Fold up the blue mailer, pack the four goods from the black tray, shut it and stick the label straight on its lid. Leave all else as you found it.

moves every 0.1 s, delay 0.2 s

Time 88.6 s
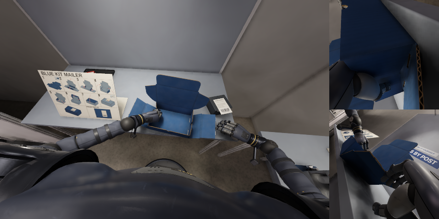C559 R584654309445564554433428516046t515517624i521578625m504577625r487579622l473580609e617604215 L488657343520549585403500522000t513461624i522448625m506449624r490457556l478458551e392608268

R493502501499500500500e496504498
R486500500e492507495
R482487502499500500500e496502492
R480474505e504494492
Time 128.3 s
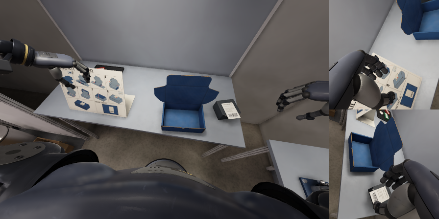C559 R605578296500600500423500564040t515519624i521574625m504574625r488575622l473577609e635535207 L416580332500600500424500435040t515481624i521426625m504425625r487425622l473423609e368522243

L500500500500499500500 B500500564
L499500499 B500500569
B500500573
R499500500 B500500577
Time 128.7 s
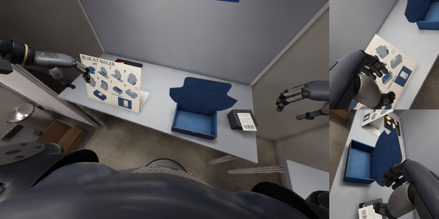C559 R605578296500600500423500564040t515519624i521574625m504574625r488575622l473577609e635535209 L416580332500600500424500435040t515481624i521426625m504425625r487425622l473423609e367522242

B500500579
B500500581
B500500582
B500500583
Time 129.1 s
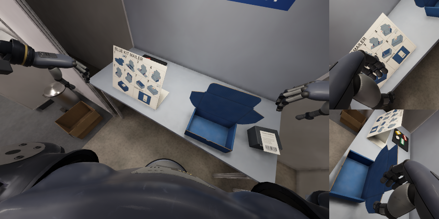C559 R605578296500600500423500564040t515519624i521574625m504574625r488575622l473577609e635535205 L416580332500600500424500435040t515481624i521426625m504425625r487425622l473423609e368522245

B500500583
B500500581
B500500579
B500500576
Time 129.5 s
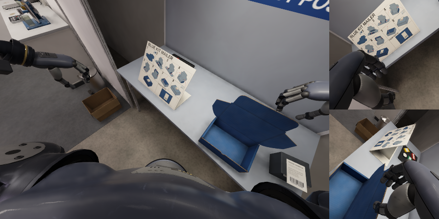C559 R605578296500600500423500564040t515519624i521574625m504574625r488575622l473577609e635535205 L416580332500600500424500435040t515481624i521426625m504425625r487425622l473423609e368522245

B500500572
B500500567
B500500562
B500500557
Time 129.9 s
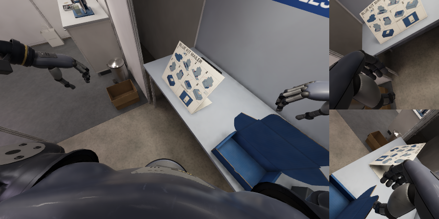C559 R605578296500600500423500564040t515519624i521574625m504574625r488575622l473577609e635535205 L416580332500600500424500435040t515481624i521426625m504425625r487425622l473423609e368522245

B500500550
B500500543
R501500499 L501500500 B500500536
B500500529
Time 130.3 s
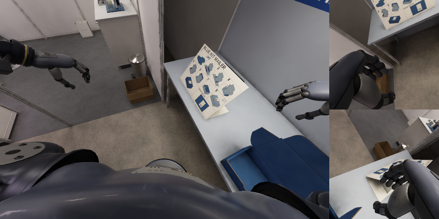C559 R605578296500600500423500564040t515519624i521574625m504574625r488575622l473577609e635535205 L416580332500600500424500435040t515481624i521426625m504425625r487425622l473423609e368522245

L501500501 B500500521
B500500513
R501500499 L501500501500501500500 B500500506
hold
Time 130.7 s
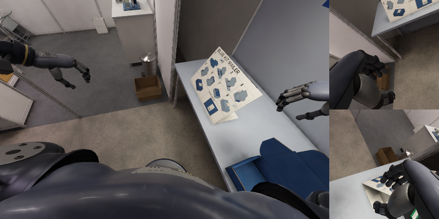C559 R605578296500600500423500564040t515519624i521574625m504574625r488575622l473577609e635535205 L416580333500600500424500435040t515481624i521426625m504425625r487425622l473423609e368522246

hold
hold
B502500500
B508500500
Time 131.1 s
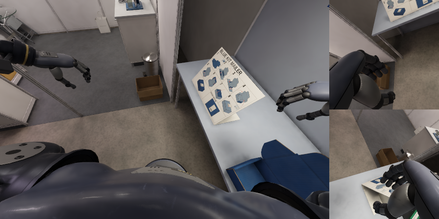C559 R605578295500600500423500564040t515519624i521574625m504574625r488575622l473577609e634535205 L416580333500600500424500435040t515481624i521426625m504425625r487425622l473423609e368522246

B518500499
B528500498
B536500497
B544500497
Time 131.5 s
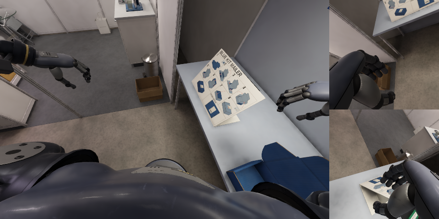C559 R605577296500600500423500564040t515519624i521574625m504574625r488575622l473577609e635535205 L416580333500600501424500435040t515481624i521426625m504425625r487425622l473423609e368522246

B551500496
B557500496
B561500495
B565500495
